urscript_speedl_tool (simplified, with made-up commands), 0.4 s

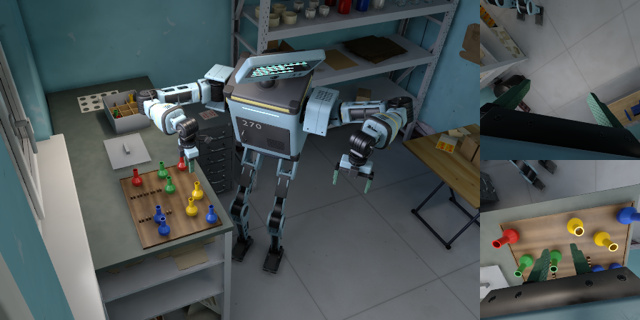R -181 1216 1418, 0 100 1, 47 1 -88, 39. L 461 1114 1211, 0 100 0, 93 0 -38, 110. Base. Camera 1376, 2 64 77, 100 -3 0

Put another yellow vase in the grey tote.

right: speedl(in_tool([0.026, 0.106, 0.070, 0.00, 0.00, 0.00]), a=5)
right: rq_move(164)
left: speedl(in_tool([0.000, 0.000, 0.000, 0.00, 0.00, 0.00]), a=5)
left: rq_move(0)
set_base([0.000, 0.000, 0.000])
